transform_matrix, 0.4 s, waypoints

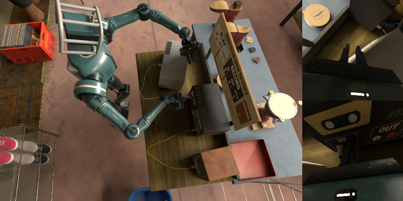R 646 -176 56, 81 10 -58, 12 -99 -1, 13. L 668 92 163, 35 -52 -78, -83 -55 -1, 20. Base. Camera 386 -591 1215, 0 35 -94, 100 1 0
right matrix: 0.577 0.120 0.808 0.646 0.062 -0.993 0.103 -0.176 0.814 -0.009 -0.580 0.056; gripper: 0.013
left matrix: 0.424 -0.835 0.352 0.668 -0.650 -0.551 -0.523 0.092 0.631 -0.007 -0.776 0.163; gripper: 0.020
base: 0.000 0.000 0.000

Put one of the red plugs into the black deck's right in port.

right matrix: 0.564 0.128 0.816 0.664 0.061 -0.992 0.113 -0.175 0.823 -0.014 -0.567 0.056; gripper: 0.000
left matrix: 0.424 -0.837 0.346 0.667 -0.652 -0.547 -0.525 0.092 0.629 -0.003 -0.778 0.162
